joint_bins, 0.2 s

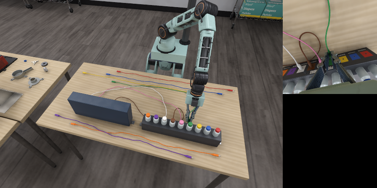R joints -52 47 -33 98 32 30 5, 565 247 59, 28 0 -96, 0 100 0, 11. Torso joints 331. Base. Camera 1171 133 936, -63 -19 -75, -26 96 -3

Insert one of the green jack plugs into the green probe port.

131 131 128 123 128 129 129 0 128 128 128 128
